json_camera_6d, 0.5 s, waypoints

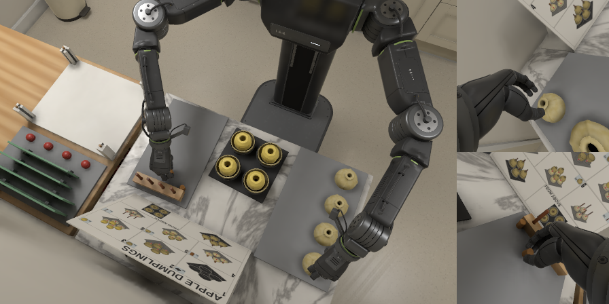R -189 62 1047, 5 37 93, -10 93 -36, 11, tips 13 27 105, 20 51 105, 5 51 106, -9 34 55, -18 33 50. L 247 301 872, 5 37 93, 71 -66 22, 33, tips 12 -16 105, 20 -62 105, 5 -62 105, -8 -34 56, -18 -33 51. Base. Camera 1017, -5 -37 -93
{"right": {"position": [-0.189, 0.062, 1.047], "rotation": [0.994, 0.070, -0.082, -0.096, 0.927, -0.362], "gripper": 0.011, "thumb": [0.013, 0.027, 0.105], "index": [0.020, 0.051, 0.105], "middle": [0.005, 0.051, 0.106], "ring": [-0.009, 0.034, 0.055], "little": [-0.018, 0.033, 0.050]}, "left": {"position": [0.247, 0.301, 0.872], "rotation": [-0.699, -0.650, 0.298, 0.713, -0.664, 0.224], "gripper": 0.033, "thumb": [0.012, -0.016, 0.105], "index": [0.020, -0.062, 0.105], "middle": [0.005, -0.062, 0.105], "ring": [-0.008, -0.034, 0.056], "little": [-0.018, -0.033, 0.051]}, "base": [0.000, 0.000, 0.000]}

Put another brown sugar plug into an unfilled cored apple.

{"right": {"position": [-0.189, 0.056, 1.034], "rotation": [0.994, 0.070, -0.083, -0.096, 0.927, -0.363], "gripper": 0.000, "thumb": [0.014, 0.038, 0.101], "index": [0.019, 0.045, 0.104], "middle": [0.005, 0.044, 0.104], "ring": [-0.009, 0.034, 0.052], "little": [-0.018, 0.033, 0.048]}, "left": {"position": [0.247, 0.301, 0.872], "rotation": [-0.699, -0.650, 0.298, 0.713, -0.664, 0.224], "gripper": 0.033, "thumb": [0.012, -0.017, 0.104], "index": [0.020, -0.062, 0.105], "middle": [0.006, -0.062, 0.105], "ring": [-0.008, -0.034, 0.055], "little": [-0.018, -0.033, 0.051]}, "base": [0.000, 0.000, 0.000]}
